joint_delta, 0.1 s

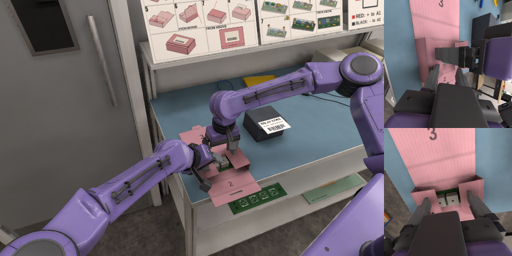R joints 122 32 59 103 -41 -86 101, 484 -111 46, 1 1 -100, -28 -96 -1, 90. L joints 115 33 62 109 -37 -35 36, 456 -56 67, 3 -71 -70, -40 -65 65, 41. Torso joints 652. Base. Camera 126 273 646, 59 -44 -68, -60 -80 0

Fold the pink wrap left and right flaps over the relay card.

R494498497496496502497501 L496496497495502494500501 T499 B500500500
